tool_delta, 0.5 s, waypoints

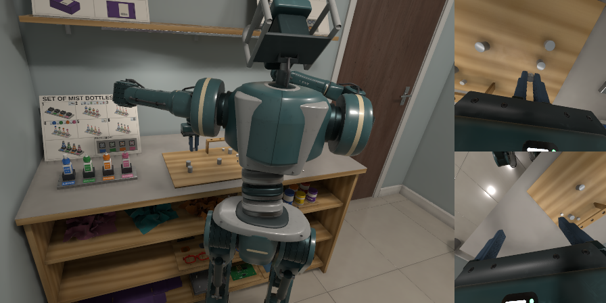R 229 407 1162, 0 100 0, -99 0 17, 110. L -112 567 1152, 1 100 0, -93 1 -37, 13. Base. Camera 663, 3 44 90, 100 -8 0

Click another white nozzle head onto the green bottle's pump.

R500500500500500500500 L496684468499500500487 B500500500
